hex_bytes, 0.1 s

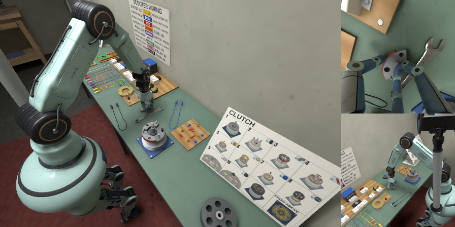R -161 717 724, 0 100 0, 60 0 -80, 18, tips 0 -40 146, 5 0 147, -5 0 148. Base. Camera 736, -1 73 68, 100 2 0

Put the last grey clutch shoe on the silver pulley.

7F68097C87FC7FF7AAD7980080C7FE80080080080E8007F7800800800
